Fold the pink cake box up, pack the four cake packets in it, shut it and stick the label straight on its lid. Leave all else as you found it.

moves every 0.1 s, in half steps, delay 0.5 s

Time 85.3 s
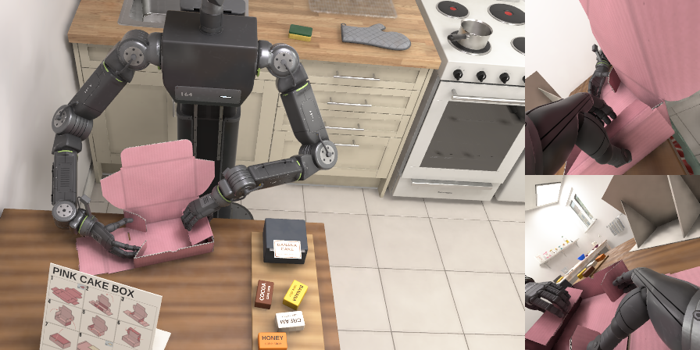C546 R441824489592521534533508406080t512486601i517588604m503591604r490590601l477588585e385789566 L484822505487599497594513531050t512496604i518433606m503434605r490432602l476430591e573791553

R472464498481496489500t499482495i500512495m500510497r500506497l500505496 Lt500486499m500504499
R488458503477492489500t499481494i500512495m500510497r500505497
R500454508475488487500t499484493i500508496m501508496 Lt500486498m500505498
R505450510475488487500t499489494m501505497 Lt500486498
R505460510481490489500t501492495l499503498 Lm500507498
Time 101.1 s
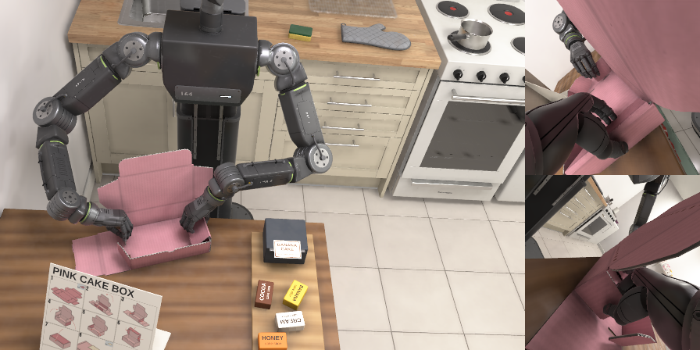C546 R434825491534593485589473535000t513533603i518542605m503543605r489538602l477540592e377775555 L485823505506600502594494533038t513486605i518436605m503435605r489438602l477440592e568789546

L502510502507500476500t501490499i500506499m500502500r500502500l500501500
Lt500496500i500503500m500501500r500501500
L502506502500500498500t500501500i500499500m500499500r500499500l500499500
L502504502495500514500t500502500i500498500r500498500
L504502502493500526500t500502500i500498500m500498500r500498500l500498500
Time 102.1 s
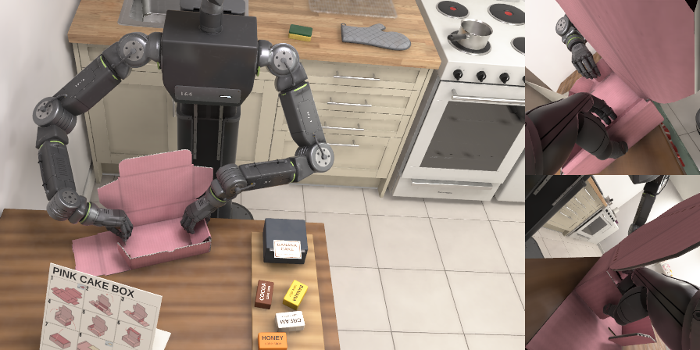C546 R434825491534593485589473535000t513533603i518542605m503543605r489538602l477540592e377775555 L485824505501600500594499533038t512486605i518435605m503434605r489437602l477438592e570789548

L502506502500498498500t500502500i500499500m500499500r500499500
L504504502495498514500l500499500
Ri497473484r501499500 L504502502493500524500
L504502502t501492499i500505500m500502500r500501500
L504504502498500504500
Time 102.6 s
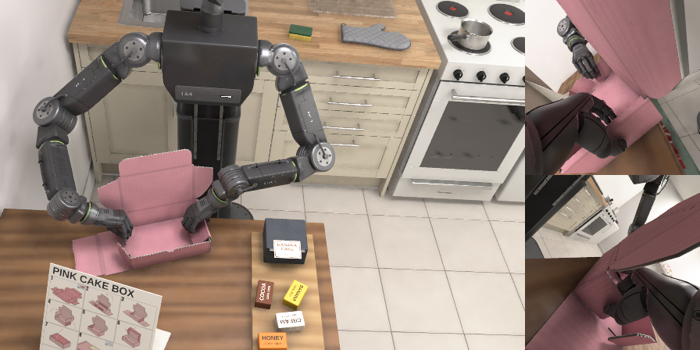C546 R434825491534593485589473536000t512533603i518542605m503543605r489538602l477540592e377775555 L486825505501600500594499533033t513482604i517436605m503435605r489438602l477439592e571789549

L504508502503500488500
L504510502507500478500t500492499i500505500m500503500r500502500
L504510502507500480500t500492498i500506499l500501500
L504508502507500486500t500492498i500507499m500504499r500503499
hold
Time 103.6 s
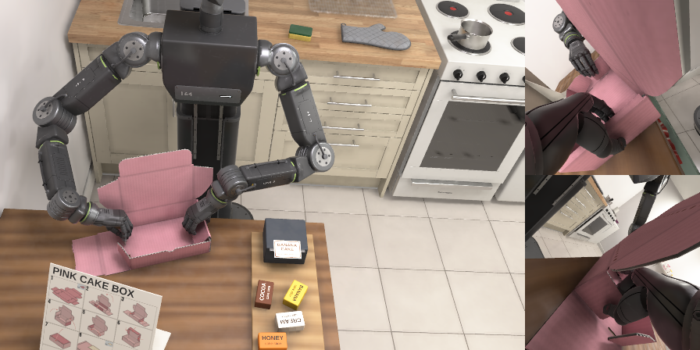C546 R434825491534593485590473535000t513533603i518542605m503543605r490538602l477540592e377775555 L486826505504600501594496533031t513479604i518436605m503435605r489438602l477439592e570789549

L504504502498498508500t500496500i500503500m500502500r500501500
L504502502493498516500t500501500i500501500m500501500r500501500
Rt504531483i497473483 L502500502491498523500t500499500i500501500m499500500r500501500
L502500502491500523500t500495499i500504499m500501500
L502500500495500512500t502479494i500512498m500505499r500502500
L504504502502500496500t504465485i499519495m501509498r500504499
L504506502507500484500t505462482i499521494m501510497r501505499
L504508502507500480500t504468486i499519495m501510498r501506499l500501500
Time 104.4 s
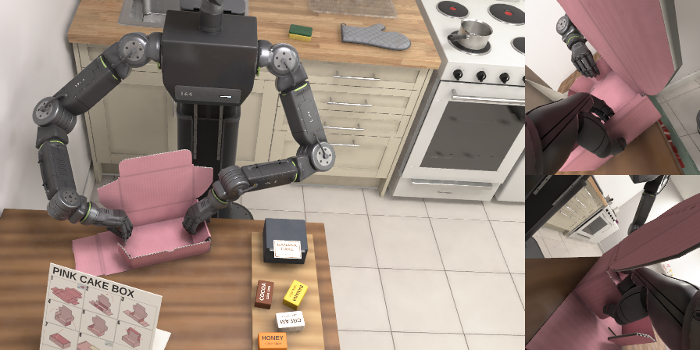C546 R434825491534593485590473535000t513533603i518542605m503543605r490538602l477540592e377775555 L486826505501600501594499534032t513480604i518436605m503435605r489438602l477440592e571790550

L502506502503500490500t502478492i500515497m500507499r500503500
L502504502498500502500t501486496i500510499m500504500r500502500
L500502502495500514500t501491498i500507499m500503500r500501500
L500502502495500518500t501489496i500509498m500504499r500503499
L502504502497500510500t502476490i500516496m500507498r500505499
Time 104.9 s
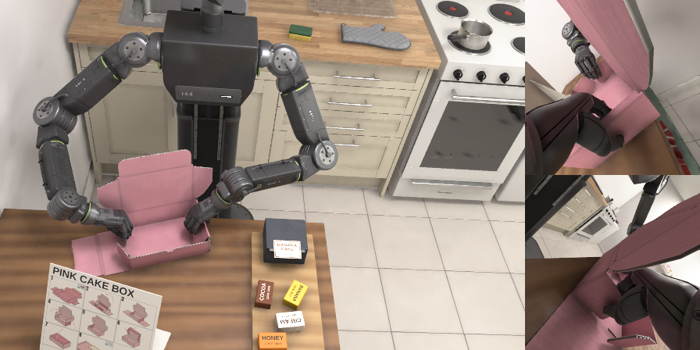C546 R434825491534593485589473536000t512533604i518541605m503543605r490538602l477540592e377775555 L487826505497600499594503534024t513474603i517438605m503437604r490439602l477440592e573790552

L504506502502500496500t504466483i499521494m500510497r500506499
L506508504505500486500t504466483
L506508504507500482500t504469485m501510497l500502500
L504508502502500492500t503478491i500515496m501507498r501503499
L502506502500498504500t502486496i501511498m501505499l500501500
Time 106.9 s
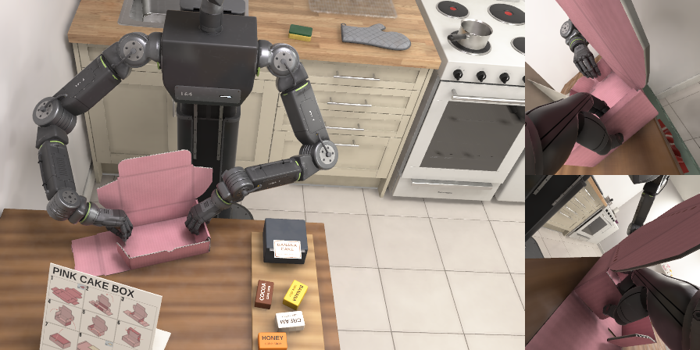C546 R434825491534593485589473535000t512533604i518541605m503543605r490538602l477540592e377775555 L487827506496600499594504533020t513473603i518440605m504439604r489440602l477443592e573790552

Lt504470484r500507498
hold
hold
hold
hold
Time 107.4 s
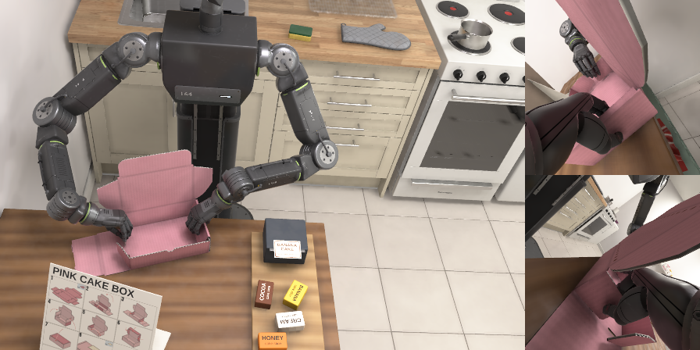C546 R433825491534593485589473536000t513533604i518542605m503543605r490538602l477540592e377775555 L488827506497600499594503533017t513470603i519441605m504440604r490441602l477443592e574790552

L502508502502500498500t501484494i499512497m500506498r500503499
L498508500t500499500i500501500m500501500r500500501
L492506500t500501500i500499500m500499500r500499500l500499500
L490506497t500496500i499503500m499500501
L494506500t502480493i498512498m499505500r500502499
L498508500500500498500t504465483i498519495m500509498r500503500
L502510502500500496500t505462478i499520493m500510496r500504499
L502508502502500496500t504473486i499514495m500507497
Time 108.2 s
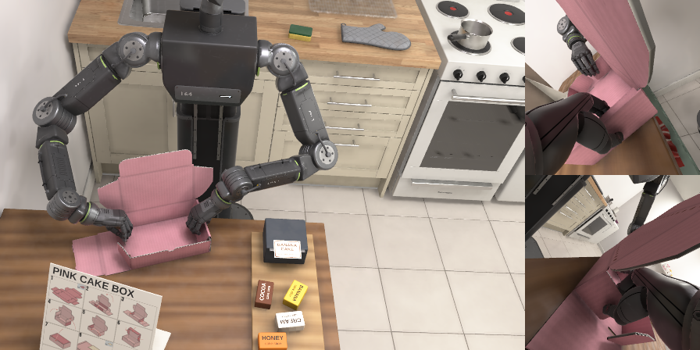C546 R434825491534593485590473535000t513533604i518542605m503543605r490538602l477540592e377775555 L488827506500600500594500534019t513471603i519440605m504440604r490441602l477443592e573790551

Lt501495498i500504499m500501500r500500499
L500502502500500500500t500507502i500498501m500498501r500498500
L498500502498500502500l500499500
L500500502498500504500t501499500i500502500m500501500r500498501l500501500
L502500502500500502500t502482493i499512497m500506498r500501500
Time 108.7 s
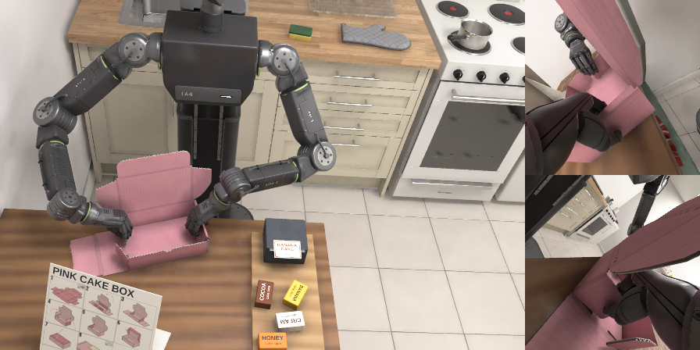C546 R434825491534593485589473536000t512533604i518541605m503543605r490539603l477540592e377775555 L487828505502600501594498534012t513467602i518442605m503441605r490441602l477442592e572790551

L506502504500500500500t504469484i499520494m501511497r500503500l500502500
L506504504502500496500t505467480i499521492m501511496r500504499
Rt506531483r500497498 L504504504t504478488i500513495m500506498
L500502502t501497499i500503499m499500500r500499500l500499500
L500498500500500502500t500506502i500498501m499498501r500497501
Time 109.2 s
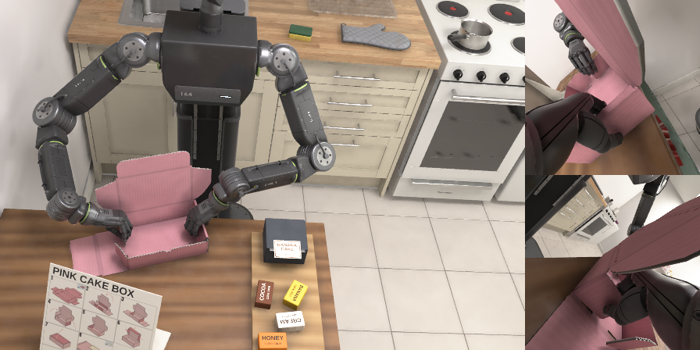C546 R433825491534593485589473536000t512533604i518541605m503543605r490539603l477540592e377775555 L487828505502600500594498534019t513471604i518440606m503439605r489440601l477442592e571790551

Rr501499499 L498496500498500504500
L500496500t500502501i500502500m501500500r500501501l500502500
L502500502t502485494i500511497m501506498r500507500
L504502502500500498500t504472485i500519494m501510497
L506504504t505469481i500520492m500510496
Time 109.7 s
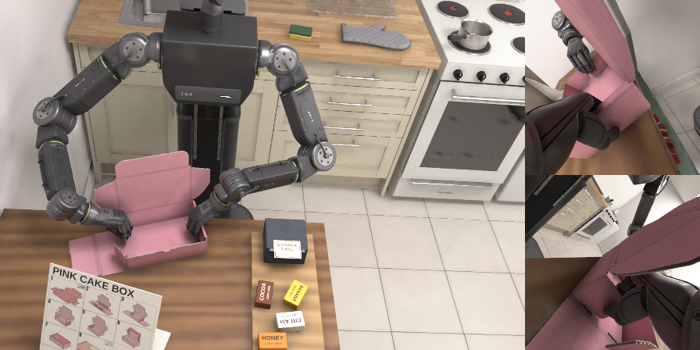C546 R433825491534593485589473536000t512532604i518540605m503543605r489539602l477540592e377775555 L488829506503600501594497534004t513461601i517445604m503444604r489443601l477444592e572790551

L504504504502500496500m500508497r501505498l500502500
L504504502i499518493m500509497r501506498
Ll500503500
L504504502500500498500
Ll501503499
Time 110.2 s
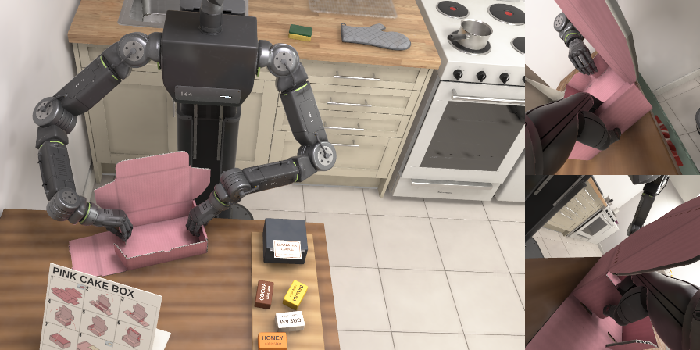C546 R434825491534593485589473536000t512532604i518540605m503543605r489539602l477540592e377775555 L488829506501600501594498534004t513463602i517446605m504445604r489445602l477445592e572790551

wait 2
L504502502500500504500t502485493i499510497m500505499r500503499l500501500
Rt508531483r500497499 L502502502498498508500t499500500i500501500m500501500r500500501l500500501
L502500502495498510500t500501500i500499500m500499500r500499500l500499500
L500500500495498510500t500501501i499502500m500501500r500501500l500501500
Rr501499500 L500502500498500504500t502485494i499510497m500505499r500503499l500502499
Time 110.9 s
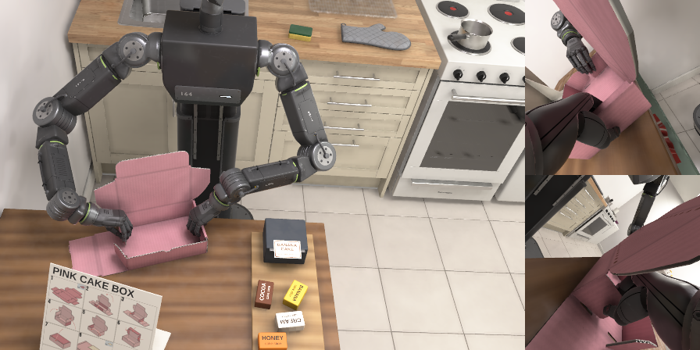C546 R433825491534593485589473536000t512532604i518541605m503543605r489539602l477540592e377775555 L488829506503600501594497533003t513462601i519446605m503445604r490445602l477446592e572790551

L500502500502500498500t504472484i499518494m500509497r500504499
L500504502504500492500t505468478i499519492m501509496r500505498
L500504502505500488500t505469479
Rr501497498
Lm500509497
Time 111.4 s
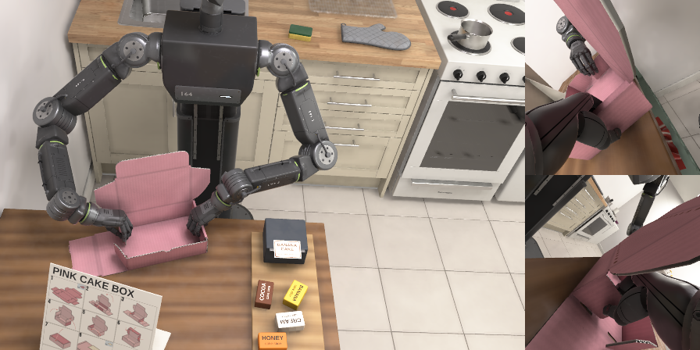C546 R433825491534593485589473536000t512532604i518540605m503543605r489538602l477540592e377775555 L488829506499600499594501534007t513464602i518444605m503444605r490444602l477445592e573790552

hold
Rt506525489i498480489m501490495r500498499 L502504502
Rt502509497i499493497m501497498r500499500
Rt500499500i500501500m500501500r500501500l500501500
Ri500502500r500502500l500502500
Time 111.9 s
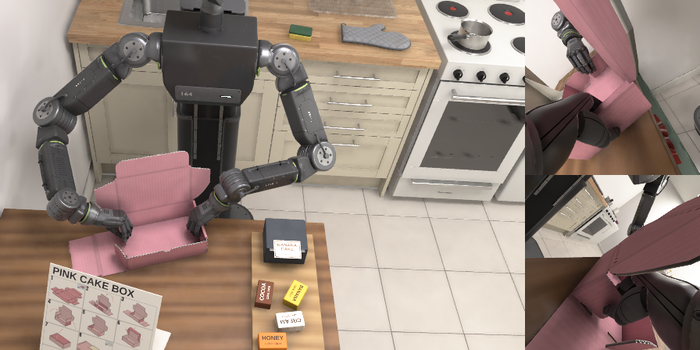C546 R433825491534593485589473536000t512532604i518540605m503543605r489539602l477540592e377775555 L488829506503600501594497533003t513462602i518447605m504446604r490446601l477446591e572790551

Rt500498500i500502500m500502500r500502500l500503500
Rt501498500i500502500m500502500r500503500l500503500
Rt501495500i500507500m500507500r500507500l500507500
Rt501490500i500514500m501512499r500519500l499516500
Rt500492500r500519499
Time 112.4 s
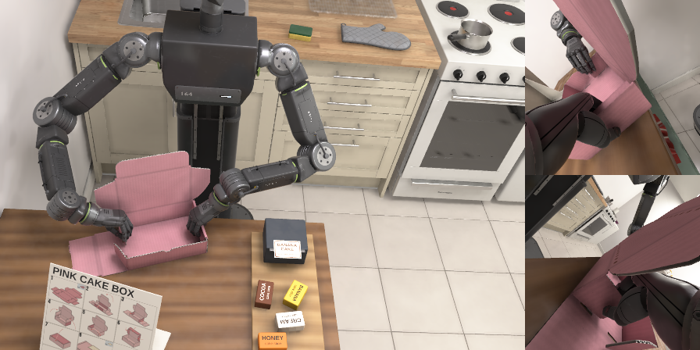C546 R434825491534593485589473536000t512530604i517542605m502545606r489539603l477540592e377775555 L488829506503600501594497533003t513462602i518447605m503446604r489446601l477446591e571790551

Rt500496500m501506500r501511499l500510500
Rr501503500l500505500
hold
Rr500499500
Rr500499500
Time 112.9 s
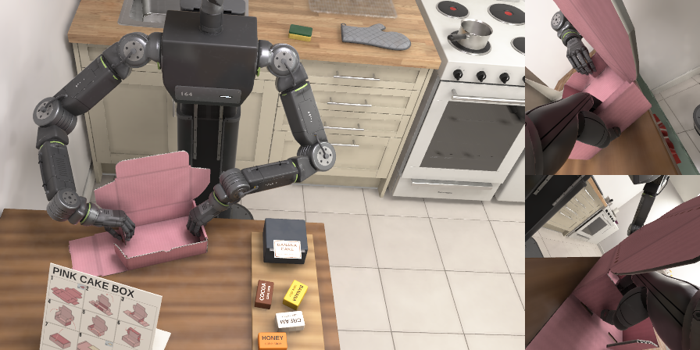C546 R434826491535593485589472536017t513523604i517552605m503554605r489552602l477552592e377775555 L488829506503600501594497533003t513462602i518447605m503446604r489446601l477446591e571790551

hold
hold
Lt505469478r500503499
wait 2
R497466484502504500500t500494500i500506500m500506500r500506500l500506500e491476485
R490434465504510502500t500492500i500508500m500508500r500508500l500508500e487462475 L502502502
R478412439512528503500
R470414422520544505500 L502500500
R486430425528554504500 L506500498500504500500
R515446441530554500500 L512500497500510500500
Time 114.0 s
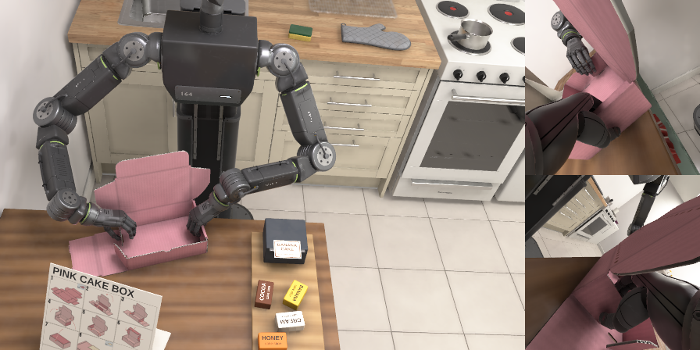C546 R434826491535593485589472536024t512521604i517558605m503558605r490558602l477560592e377775555 L488829506503600501594497533003t513462602i518447605m503446604r489446602l477446591e571790551

R550466465530550498500 L518500493500514500500
R575476480528548496500 L523500491500518498500
R589486491528544494500 L525500489500522498500
R595488493529544492500 L527500488500526500500
R596488496529542492500 L527500488500528500500
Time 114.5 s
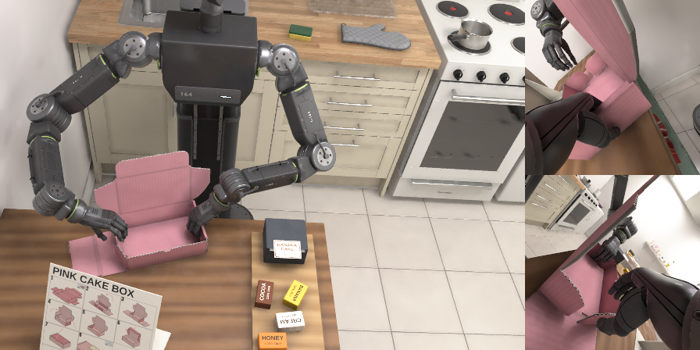C546 R429812480530595487595472515040t512513604i518565605m503566605r490566602l477568592e376768550 L488829506503600501594497533003t513462602i518446605m503446604r489446602l477446591e571790551

R596488496529544492500 L527500486500528500500
R596490496529542492500 L527500484500530500500i499521492r501502500l500501500
R596490496531544492500 L527500484500530500500
R596490496531542492500 L525500483500532500500
R594490497529544492500 L523500483500532498500
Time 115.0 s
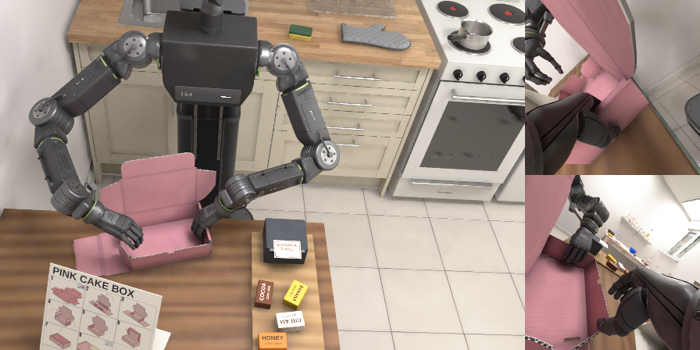C546 R442807475530595498593471477040t512513604i517566605m503566605r490566602l477568592e378768546 L491829504504600501598496520003t514461602i518445605m503446604r489447601l477447591e574787549

R594490497529544492500 L521500485500532498500
R588490497526542494500 L519500485500530498500t502471480i500523491m500507497r500503499l500501500e494478472
R564492498520530495500 L517500487500530500500e496472470
R536494500 L517500485500528500500e496472470
R514498503504506498500 L515500487500526500500t501472480i504524490l500501500e492476471
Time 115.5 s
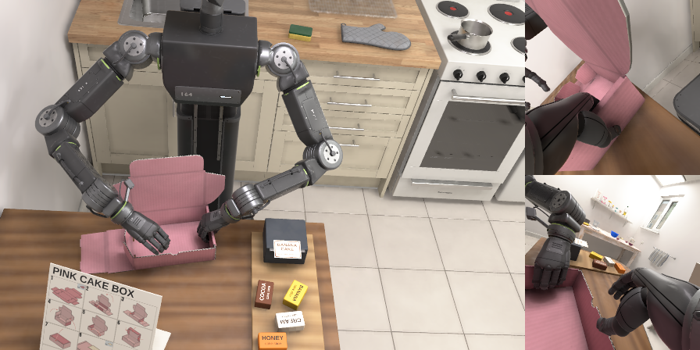C546 R463805473536593510577476442040t512513604i517566605m503566605r490566602l477568592e384770541 L497829500503600500600497497002t515461602i517444605m503447604r490449601l477448591e575784545

L511498489500524498500e491480475
L509500490500520498500e489480477
L506500492500518498500e491482479
L504500496t499472480r500501500l500501500e493486486
hold
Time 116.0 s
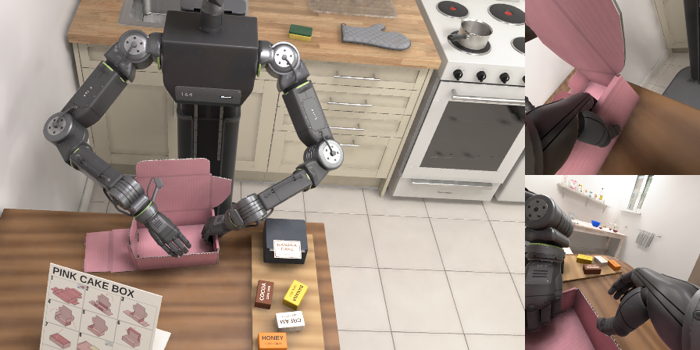C546 R477803472542590514562483423040t512513604i517566605m503566605r490566602l477568592e390771536 L501829496503600499597497476001t516460601i513444605m502448604r490451600l477449591e574779540

R500498502 L502500500t498472480m501505498
hold
Lt497472480r500501500l500499500
hold
hold
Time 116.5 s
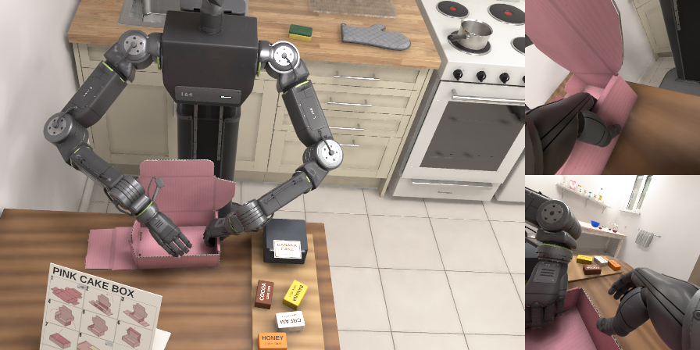C546 R477804472543589514561483423040t512513604i517566605m503566605r490566602l477568592e391771536 L502829494503600499593497464001t516460601i514444605m503448604r490452600l477450591e573776536

Lt496472480i502525489r500501500l500501500
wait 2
R500498504 Lt494471479i496520492r500502499
Li495514495m500505498r500506498l500499500
Li495515494
R500500502 Lt498470479i498518493
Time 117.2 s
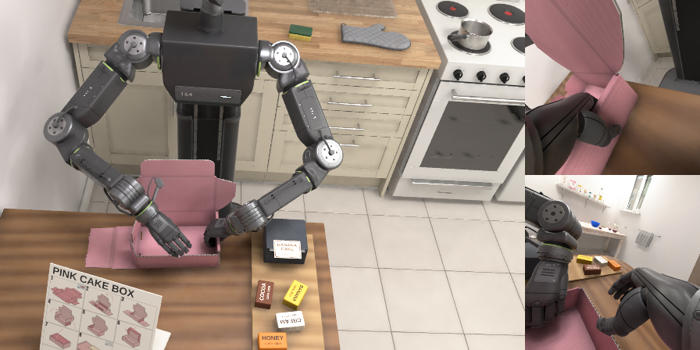C546 R477803472543589514561483423040t512513604i517566605m503566605r490566602l477568592e390771536 L502829494503600499593497464002t517460602i519443605m503448604r490453600l477450591e573775536

hold
Rt504502501i500503500
Rt525515499i501516499m500510502r499504501 Li498519493r502508497l500501500
Rt542533488i503534492m500532500r499514500l498508498
Rt541550473i504547479m500550490r497534495l494519493
Rt517557463i504538478m500549480r497543486l492527487 Li500520492
Rt491547467m501532481r497539481l492525484
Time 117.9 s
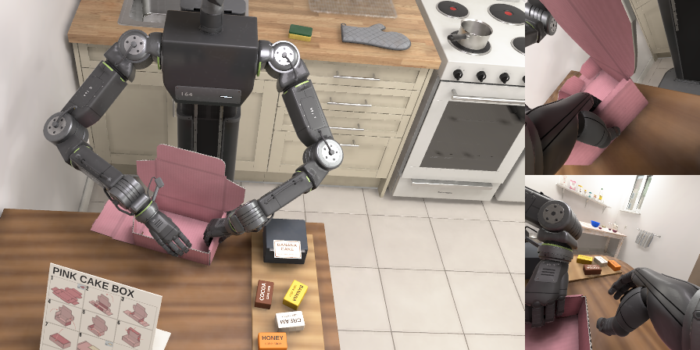C546 R477803473543589514561483423040t512513604i517566605m503566605r490566602l477568592e390771536 L502829494504600499593496464003t513462602i519445605m503446604r489449602l477449591e573775536

Rt489525482i501508492r498522485l496514489
Rt494507496i499500501m500503497 Li498518493
Rt500493505i494481516m499481513r500497503l500499500
Rt495482510i491453526m499441516r502462517l501484510
Rt485472509i494432520m501417489r505425503l508449507
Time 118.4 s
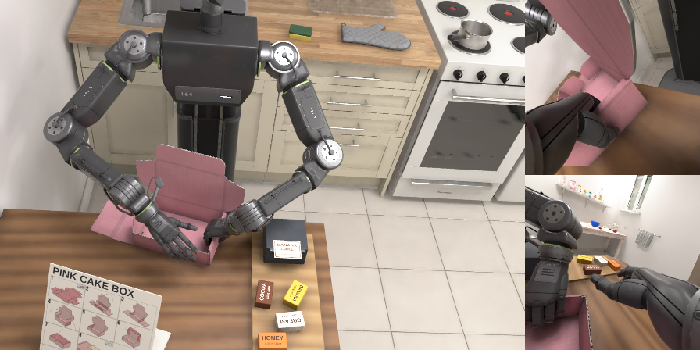C546 R477803473543589514561483423040t562560581i521612589m503614598r487598599l472585586e390771536 L502829494504600499593496463003t512462602i518445605m503446604r490449602l477450591e573775536

Rt474465501i498439507m502432465r506424471l512437484
Rt475470495m503466463r504453455l511453465
Rt483480494m501492481l507482470
Rt492491497m500498494l503498487
Rt495496497i500499500m500500495l501500495
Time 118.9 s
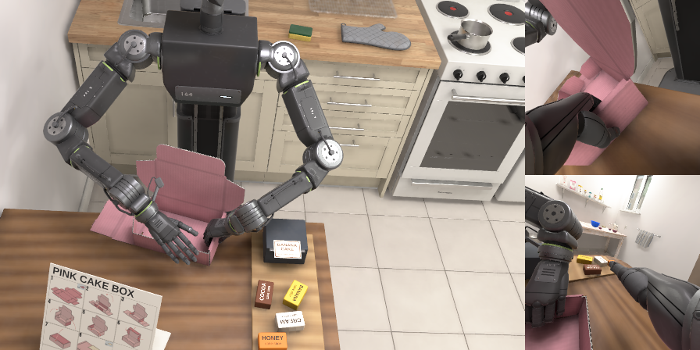C546 R477803473543589514561483423012t549578570i516601598m503605602r486610592l468595578e390771536 L502829494504600499593496464003t512462602i519445605m503446604r490449602l477450591e573775536

R510510499502496498500i500499500r500500499
R528530494504490496500i500499500 Lt500470480i498519493m500506499r500509496
R547550489506486492500t499499499
R557562487506482492500
R557564491506482492500
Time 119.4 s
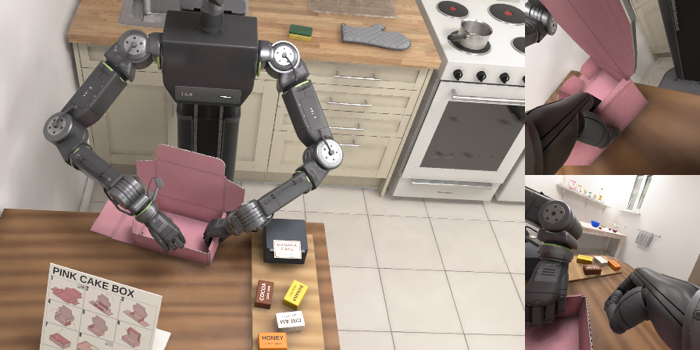C546 R477803473543589514561483423000t521539570i514542605m505537566r492534557l481532553e390771536 L502829494504600499593496464003t512462602i519445605m503446604r490449602l477450591e573775536

R550562499504484492500
R540550508 L500500502498500500500
R527534516
R515518521
R509508523500500500500
